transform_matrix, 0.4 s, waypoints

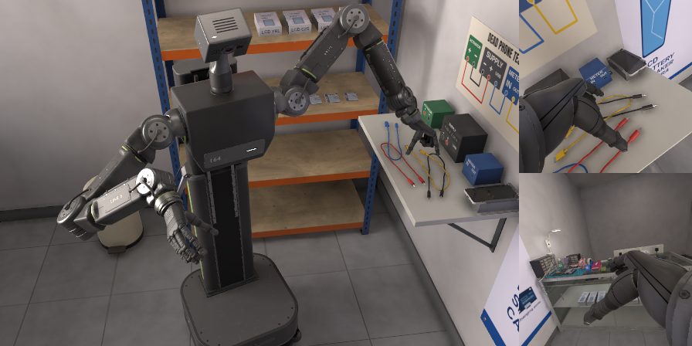R 518 -205 296, 60 61 -52, 80 -52 30, 81, tips 13 -10 103, 18 89 104, 3 90 105, -11 90 102, -24 88 86. L 252 615 114, 25 -17 -95, -40 -91 6, 61, tips 13 11 103, 13 -89 104, 5 -37 62, -8 -34 56, -18 -32 50. Base. Camera 1234 -362 1026, -74 29 -60, 39 92 -4
right matrix: 0.091 0.797 0.597 0.518 0.597 -0.523 0.608 -0.205 0.797 0.301 -0.524 0.296; gripper: 0.081; thumb: 0.013 -0.010 0.103; index: 0.018 0.089 0.104; middle: 0.003 0.090 0.105; ring: -0.011 0.090 0.102; little: -0.024 0.088 0.086
left matrix: 0.881 -0.400 0.251 0.252 -0.367 -0.915 -0.169 0.615 0.297 0.057 -0.953 0.114; gripper: 0.061; thumb: 0.013 0.011 0.103; index: 0.013 -0.089 0.104; middle: 0.005 -0.037 0.062; ring: -0.008 -0.034 0.056; little: -0.018 -0.032 0.050
base: 0.000 0.000 0.000

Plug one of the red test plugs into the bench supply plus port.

right matrix: 0.090 0.797 0.597 0.518 0.597 -0.523 0.608 -0.206 0.797 0.302 -0.523 0.296
left matrix: 0.881 -0.400 0.251 0.250 -0.367 -0.915 -0.169 0.621 0.297 0.057 -0.953 0.087; gripper: 0.044; thumb: 0.013 -0.001 0.099; index: 0.013 -0.076 0.099; middle: 0.005 -0.037 0.063; ring: -0.008 -0.034 0.057; little: -0.018 -0.032 0.052
